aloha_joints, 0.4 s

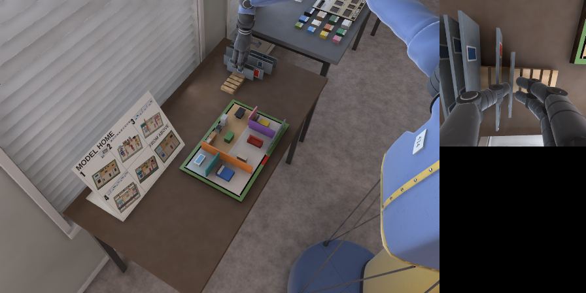R joints 88 64 -111 72 -67 9 25, 758 -716 83, 2 7 -100, 28 96 7, 9, tips 0 -16 176, 15 15 178, -15 15 178. Torso joints 814. Base. Camera 526 592 1285, 14 -55 -82, -97 -26 1
[1.544, 1.119, -1.935, 1.250, -1.167, 0.165, 0.441, 0.06, 0.000, -0.016, 0.176, 0.015, 0.015, 0.178, -0.015, 0.015, 0.178, 0.814, 0.000, 0.000, 0.000]

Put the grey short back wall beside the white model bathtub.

[1.526, 1.113, -1.934, 1.240, -1.153, 0.167, 0.439, 0.06, 0.000, -0.017, 0.176, 0.015, 0.016, 0.177, -0.015, 0.015, 0.178, 0.814, 0.000, 0.000, 0.000]
